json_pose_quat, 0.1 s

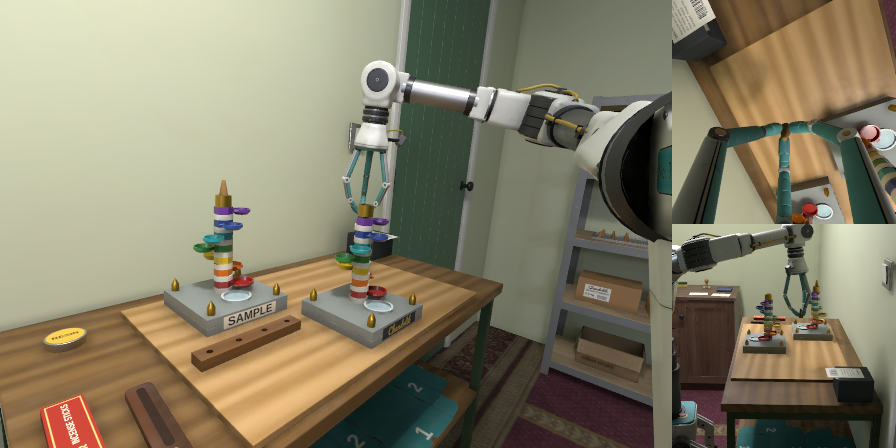R 568 -428 199, 12 -8 -99, -49 86 -12, 9, tips 0 -9 200, 10 7 200, -10 6 199. Base. Camera 152 290 310, 55 -81 -18, -82 -57 7
{"arm": {"position": [0.568, -0.428, 0.199], "rotation": [0.047, -0.258, 0.964, -0.052], "gripper": 0.009, "thumb": [0.000, -0.009, 0.200], "index": [0.010, 0.007, 0.200], "middle": [-0.010, 0.006, 0.199]}, "base": [0.000, 0.000, 0.000]}

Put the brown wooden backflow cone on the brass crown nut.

{"arm": {"position": [0.535, -0.374, 0.234], "rotation": [0.044, -0.259, 0.964, -0.048], "gripper": 0.000, "thumb": [0.000, -0.003, 0.198], "index": [0.002, 0.001, 0.197], "middle": [-0.004, 0.002, 0.196]}}
